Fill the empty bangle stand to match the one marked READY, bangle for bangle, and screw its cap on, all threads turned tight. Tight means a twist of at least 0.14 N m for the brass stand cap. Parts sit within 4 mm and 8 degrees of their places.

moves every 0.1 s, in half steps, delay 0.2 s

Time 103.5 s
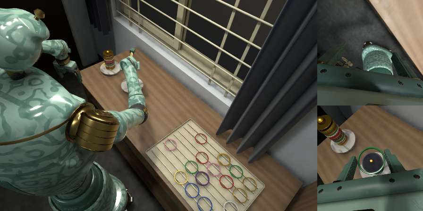C551 R467703486494568573600500508066e485674375 L382707458500600500596500474110e314635441

R499518498
R499516498
R499520498
R500536500
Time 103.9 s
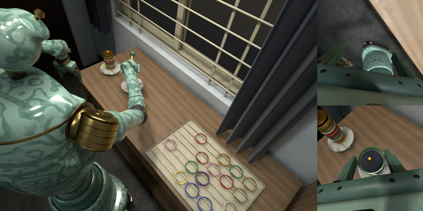C551 R467708485494568573600500508066e485675375 L382707458500600500596500474110e314635441

R500550500
R499558498
R499558498
R499546498
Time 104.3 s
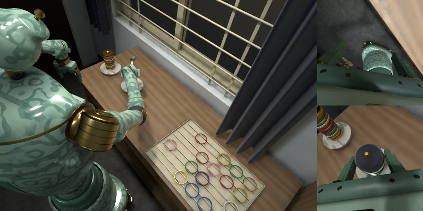C551 R467717486494568573600500508066e484676374 L382707458500600500596500474110e314635441

R499528498500500500515
R500512500
R502502499
hold
